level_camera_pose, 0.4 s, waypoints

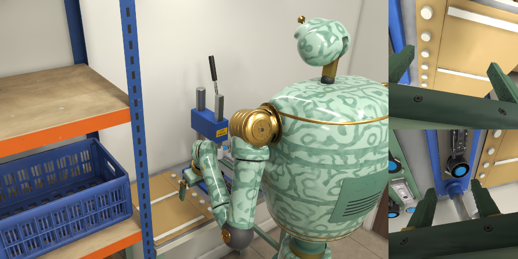R 192 758 1228, -46 87 18, -66 -20 -73, 52. L 1 823 1069, -15 96 24, -83 1 -56, 110. Base. Camera 930, 0 47 88, 100 0 0
R548689557454587518434480427052 L500706517485596524417501444110 B500500500

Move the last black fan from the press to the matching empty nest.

R536714548485597521418500443052
